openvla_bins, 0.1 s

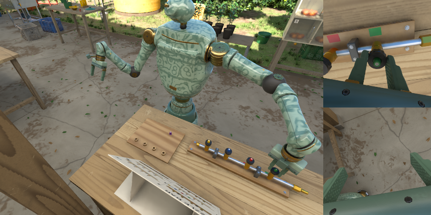R -475 -228 1224, -29 91 30, -80 -40 45, 110. L 495 274 722, 0 74 67, 61 53 -59, 30. Base. Camera 791, 0 -74 -67

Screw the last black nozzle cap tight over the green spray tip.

128 128 128 128 128 128 255 128 128 128 128 143 142 57 128 128 128
